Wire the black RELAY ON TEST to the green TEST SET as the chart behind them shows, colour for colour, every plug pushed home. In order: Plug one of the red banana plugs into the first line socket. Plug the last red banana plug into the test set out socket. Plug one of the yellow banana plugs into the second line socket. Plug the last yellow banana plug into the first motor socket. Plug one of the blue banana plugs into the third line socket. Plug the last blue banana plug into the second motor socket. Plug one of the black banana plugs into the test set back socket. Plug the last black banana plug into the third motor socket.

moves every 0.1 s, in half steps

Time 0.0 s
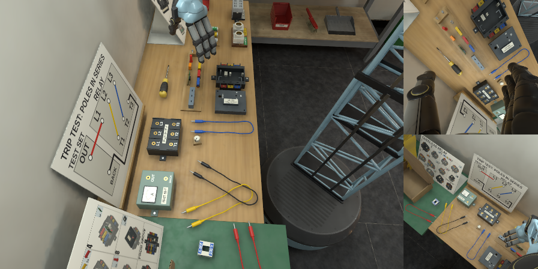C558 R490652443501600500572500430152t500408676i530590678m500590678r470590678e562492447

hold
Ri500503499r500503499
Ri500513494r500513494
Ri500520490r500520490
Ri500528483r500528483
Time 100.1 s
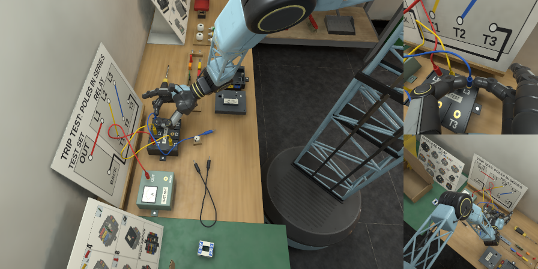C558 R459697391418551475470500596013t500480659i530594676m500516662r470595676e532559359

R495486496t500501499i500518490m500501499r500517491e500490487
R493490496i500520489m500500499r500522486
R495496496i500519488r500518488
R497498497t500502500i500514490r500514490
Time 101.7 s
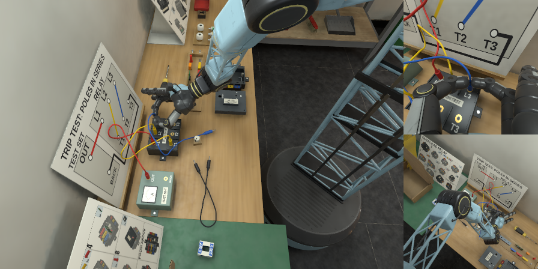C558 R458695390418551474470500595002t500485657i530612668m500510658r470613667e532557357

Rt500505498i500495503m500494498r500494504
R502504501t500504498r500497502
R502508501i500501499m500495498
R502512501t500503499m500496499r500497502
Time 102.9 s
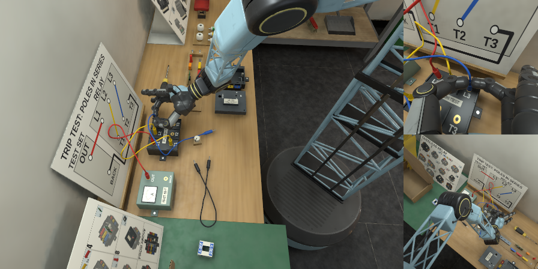C558 R457697390418551475470500595002t500485657i530611668m500510657r470607670e532560358

Ri500497502r500492504
Ri500499501r500493504
Ri500498501
Rr500495502
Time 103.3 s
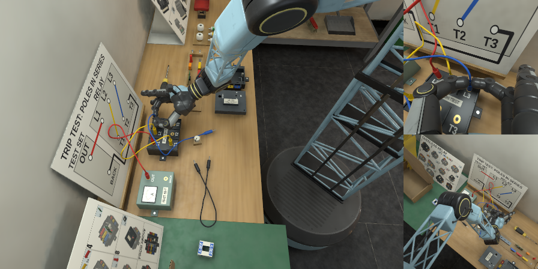C558 R457697390418551475470500595002t500485657i530607671m500510658r470599675e532560358

Ri500499500
R503512499t500501499i500506496m500500501r500505497
R503508499t500495500i500515489m500506502r500519489
R500506500t500492500i500522484m500511502r500521487
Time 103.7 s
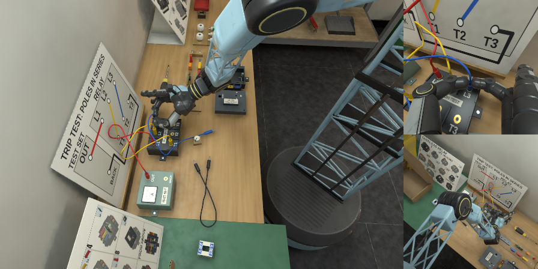C558 R457697390418551475470500595004t500483657i530610669m500511657r470608669e532559358

R500502500t500491501m500512503r500516489
R499500502m500513504r500513490
Ri500505496m500506502
R500498500t500499500i500504496m500501500
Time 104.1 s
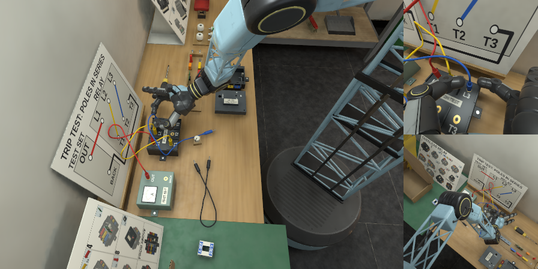C558 R457697390418551475470500596024t500476658i530623659m500523661r470624658e532559358

Ri500502498
hold
Rm500499500
R504498501
R520490505
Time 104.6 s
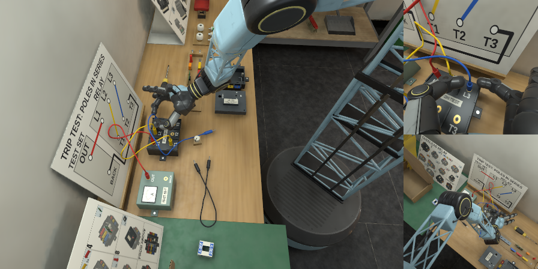C558 R457697390418551475470500595023t500476658i530625657m500522660r470624657e532559358

R535478508
R550470502e498476487
R559464495e499470477
R566456485503502497500e500454464
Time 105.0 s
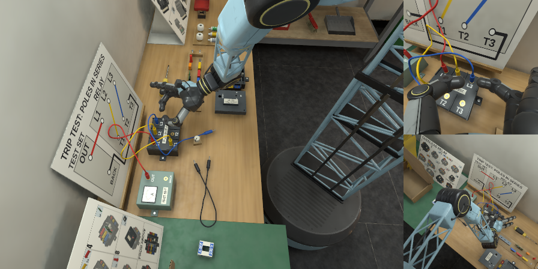C558 R467691391418552475470500596023t500476658i530625657m500522660r470624657e532553355

R566446480509504492500e502432444
R554434478518510485500e510406421
R541426480529518476500
R532430481534520469500
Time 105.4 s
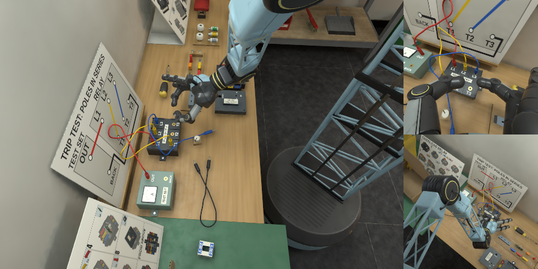C558 R478679387422562487477491597022t500476658i530625657m500522660r470624657e534535340

R534452482536520463500e545396391
R534468486536518462500e550414395
R535478484536516457500e555434400
R535480482532516456500e546438425
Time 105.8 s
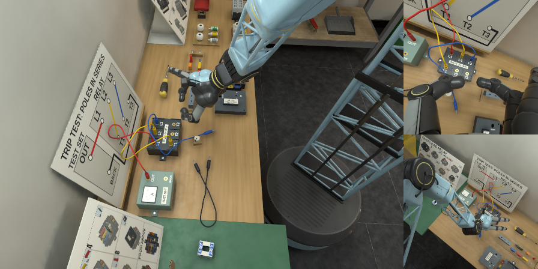C558 R486671385440579513484473595022t500476658i530625657m500522660r470624657e543517320

R537490483530514455500e538444451
R539492484524514453500
R541496486519516451500
R538496488515516450500
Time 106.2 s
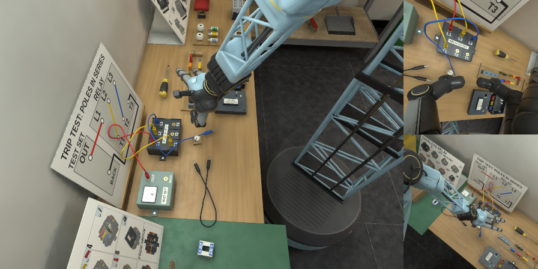C558 R495670382469590531483463591022t500476658i530625657m500522660r470624657e547506317

R537502489508516452500
R535506489499516453500e462470614
R533510490495516454500e459492615
R535524491488518449500e456520616
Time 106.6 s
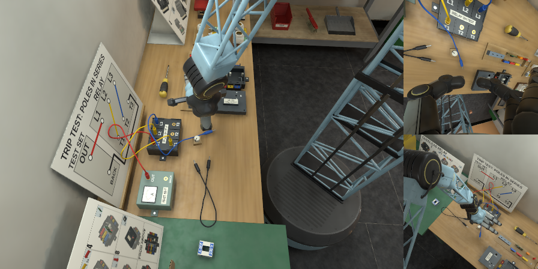C558 R504672380502594535481466592022t500476658i530625657m500522660r470624657e540500336

R539542490480520447500e453552619
R533560490481514451500
R522570493485506463500
R515574494489500475500
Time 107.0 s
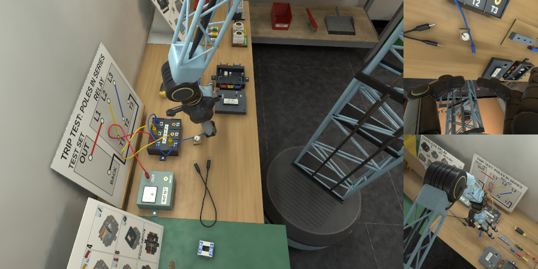C558 R511682378534591524481482597022t500476658i530625657m500522660r470624657e533513354

R511574498493498483500
R506564500496498488500
R504554499496498492500
R503532499
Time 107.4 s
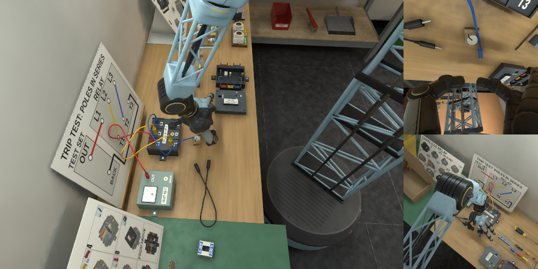C558 R512696377543588521479487597022t500476658i530625657m500522660r470624657e530530358

hold
R500500500500500500500
hold
R500500500
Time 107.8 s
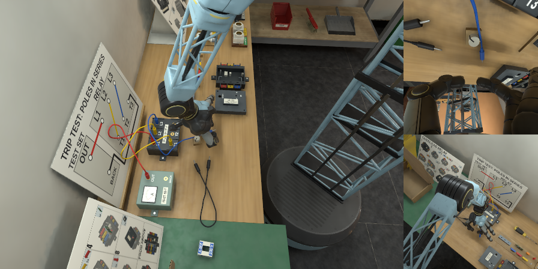C558 R513697377544587521478488597022t500476658i530625657m500522660r470624657e530532358

hold
hold
R494504511499492504500
R486510523497482508500
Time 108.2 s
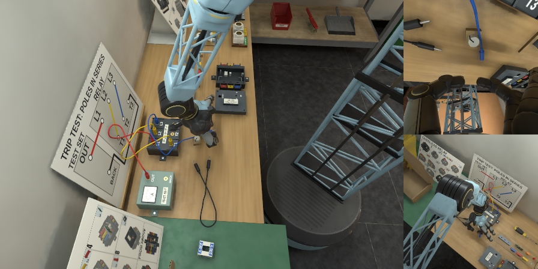C558 R512698378543588521477488596022t500476658i530625657m500522660r470624657e530531358

R483512532496476511500
R485512533496474511500
R487510527496478511500
R489508521499484508500
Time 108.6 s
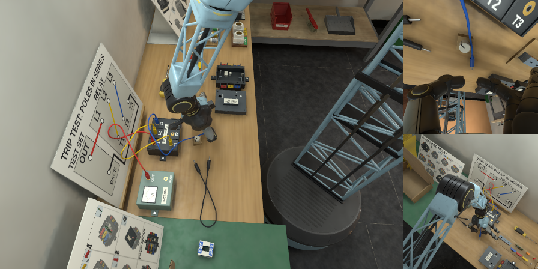C558 R509700384532591525461489592022t500476658i530625657m500522660r470624657e530530359

R494504513501492504500
hold
hold
hold
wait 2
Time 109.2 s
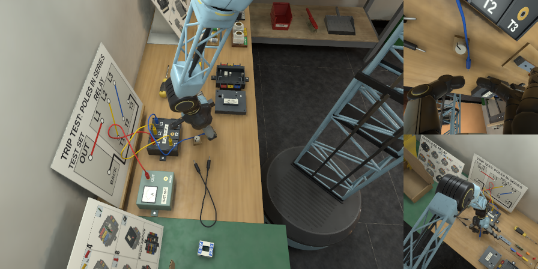C558 R508701386530592526458488590022t500476658i530625657m500522660r470624657e530530359

hold
R498526499499498502500e496522507
R497548497
R499556497500498500500
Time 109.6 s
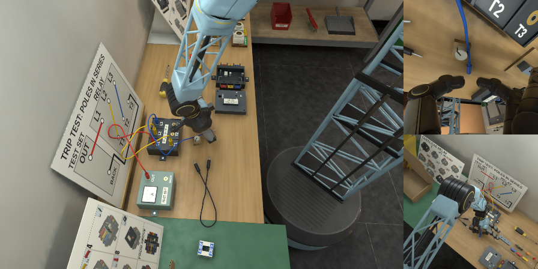C558 R507707386529592526458488590022t500476658i530625657m500522660r470624657e530535360

R497546497
R501538498
R502530501
hold
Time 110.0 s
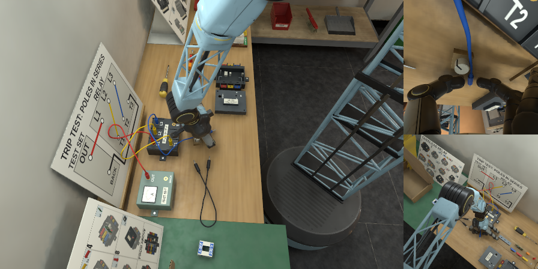C558 R507714386529592527457488589022t500476658i530625657m500522660r470624657e530543360

R500506500
hold
hold
R502498501t500501500m500498500
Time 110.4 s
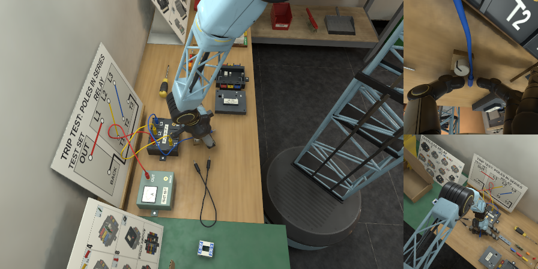C558 R507715386529592527457488589022t500476658i530625657m500522660r470624657e530544359

Rt500505500m500495500
R502500501m500495500
R502500501m500495500
Rt500503500m500495500
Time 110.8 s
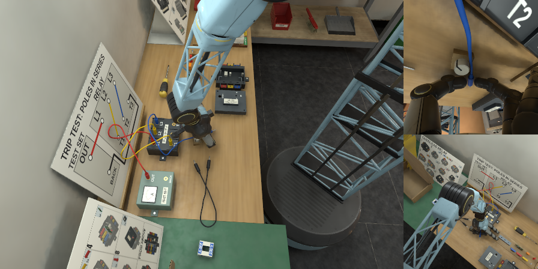C558 R508715386529592527457488589013t500480658i530625657m500516660r470624657e530544359

Rt500503500m500495500
Rt500503500m500495500
Rt500504500m500495500
Rt500504500m500495500
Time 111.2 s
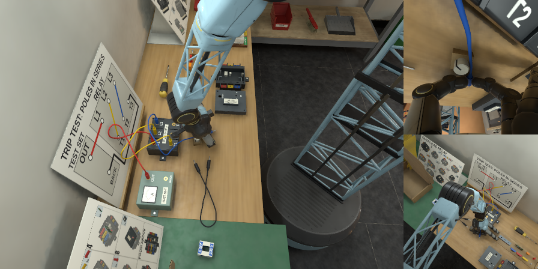C558 R508715386529592527457488589005t500483659i530625657m500512661r470624657e530544360

Rt500500499m500499499
Rt500502498i500497502m500496497r500498502
Rt500503497i500493506m500493495r500493506
R500494500t500508495i500493506m500487492
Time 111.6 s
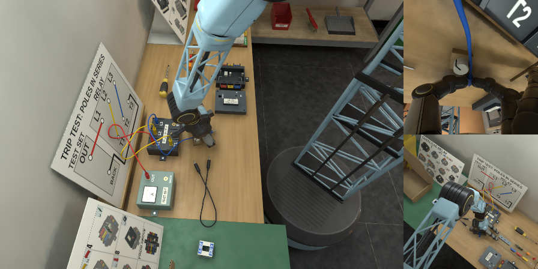C558 R508715386529592527457488589005t500483658i530620660m500511660r470621661e530544360

R500482500t500513492i500492506m500479486r500492506
R498462499499498504500t500516490i500492506m500476483r500492506
R494442498495498509500t500517489i500492506m500475482r500492506
R491422497493496515500t500518489i500492505m500474483r500492505
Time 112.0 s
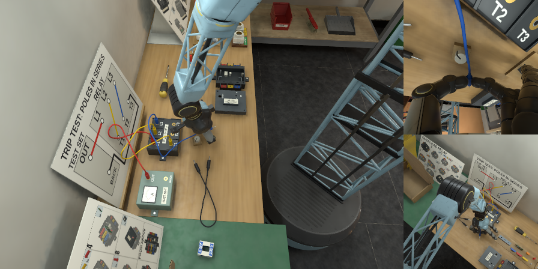C558 R507706385524594525457488589005t500483659i530611668m500511660r470611668e530535359

R488404498490494522500i500492505r500492505
R486394497487492527500t500518488i500492505r500492505
R487396496481492536500i500492505r500492505
R488404498478492541500i500493504
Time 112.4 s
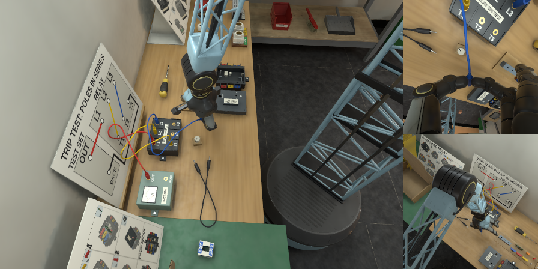C558 R503685385502599516454487588004t500483659i530601674m500511661r470602674e532509362

R486420497474492544500
R480438495469492547500
R476456496466494550500e515462630
R465472497463496553500i500498501e508500625
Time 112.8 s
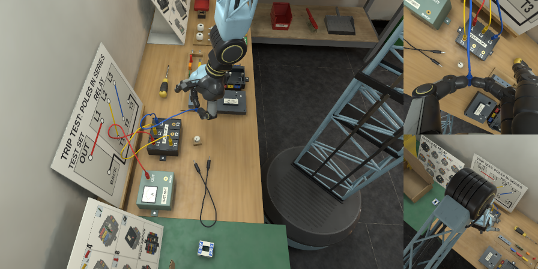C558 R498673384468595495454489588004t500483659i530598675m500510661r470600675e536493381

R458490492461496552500e502538625
R449506489461496554500e500574637
R444516492461498554500e501606640
R443524493461498554500e501628621
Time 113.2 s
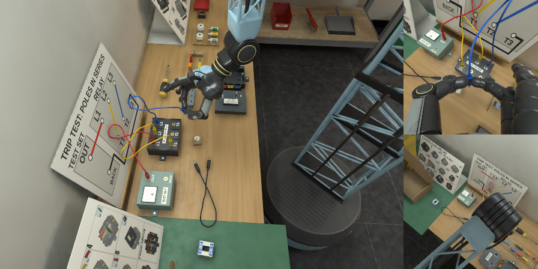C558 R487673381438573473455495589004t500483659i530597676m500510661r470600675e537505404

R449530493464498551500e495636572
R456538493467498548500e491642533
R465548492471498541500e497646527
R472560495477500537500e508652532
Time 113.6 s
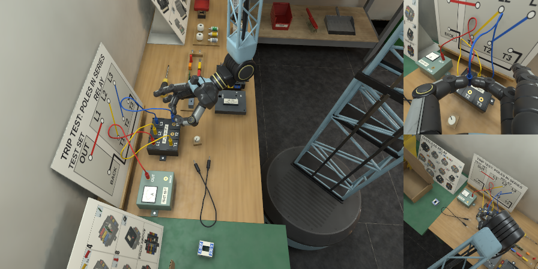C558 R477680379420544459454500589004t500483659i530597676m500510661r470600675e535531414

R481564500481500532500e516646533
R488562498485500525500e518624521
R494550498490500516500
R499528497
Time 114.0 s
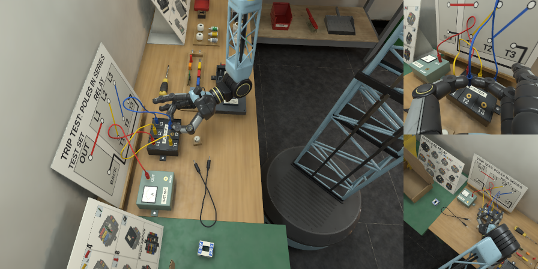C558 R475690379415528455453501588004t500483659i530597676m500511661r470600675e538554418

hold
hold
hold
R500502500499500502500
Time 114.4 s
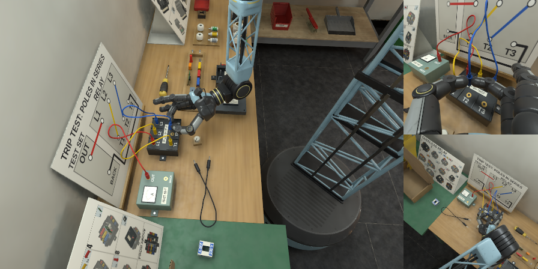C558 R475691379415528455454500589004t500483659i530597676m500511661r470600675e539556419

hold
hold
R500500500
hold
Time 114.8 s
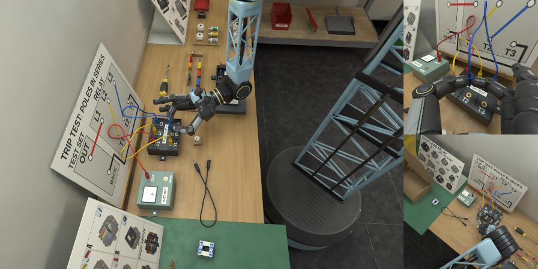C558 R475691379415527455454500589004t500483659i530597676m500511661r470600675e539557419

hold
Rt500518487i500508496r500507495
Ri500515491r500514492
Ri500515491r500515491
Ri500515490r500514490
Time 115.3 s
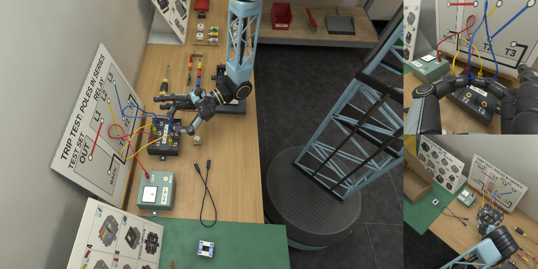C558 R475691379415527455454500589004t500483659i530609669m500511661r470612667e539557419

Ri500514489r500510492
Ri500511491r500505495
hold
Rr500506495
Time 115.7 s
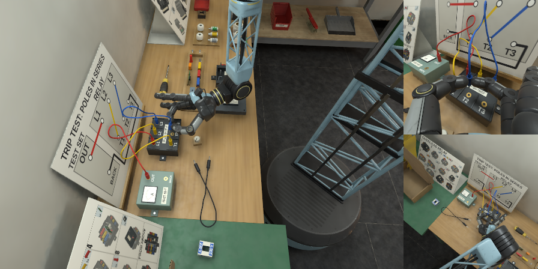C558 R475691379415527455454500589004t500483659i530621661m500511661r470616664e539557419

hold
hold
R504504501505500491500
R507508504508500484500
